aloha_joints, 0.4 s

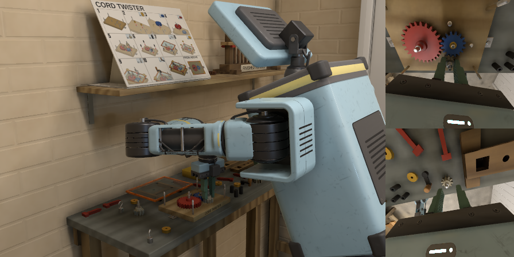R joints 111 68 -99 130 -97 83 -118, 373 -298 70, 0 -1 -100, 0 -100 1, 31. L joints 108 19 -99 111 82 -82 80, 387 27 45, -1 0 -100, -22 -97 0, 19. Torso joints 437. Base. Camera -363 1039 540, 61 -76 -21, -78 -63 -1
[1.888, 0.331, -1.722, 1.945, 1.432, -1.435, 1.405, 0.17, 1.945, 1.195, -1.727, 2.265, -1.700, 1.444, -2.062, 0.28, 0.437, 0.000, 0.000, 0.000]

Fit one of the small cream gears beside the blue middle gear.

[1.886, 0.331, -1.723, 1.945, 1.429, -1.433, 1.405, 0.28, 1.945, 1.195, -1.727, 2.265, -1.700, 1.444, -2.062, 0.28, 0.437, 0.000, 0.000, 0.000]
